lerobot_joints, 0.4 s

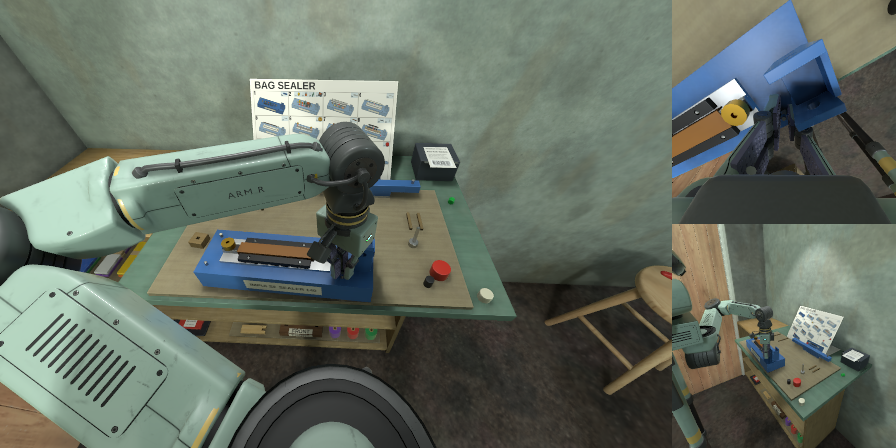R joints -68 108 71 138 -116 -90 -35, 520 -29 93, 0 1 -100, -61 -79 0, 9. Torso joints 610. Base. Camera 236 -3 519, 69 -2 -73, -4 -100 0
{"j1.pos": -68.3, "j2.pos": 107.5, "j3.pos": 70.6, "j4.pos": 137.9, "j5.pos": -116.0, "j6.pos": -89.7, "j7.pos": -34.6, "grip.pos": 7, "t1.pos": 609.6, "forward.pos": 0.0, "left.pos": 0.0, "turn_left.pos": 0.0}

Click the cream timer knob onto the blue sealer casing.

{"j1.pos": -68.4, "j2.pos": 108.0, "j3.pos": 68.9, "j4.pos": 137.2, "j5.pos": -117.6, "j6.pos": -90.8, "j7.pos": -34.3, "grip.pos": 17, "t1.pos": 609.7, "forward.pos": 0.1, "left.pos": 0.0, "turn_left.pos": 0.0}
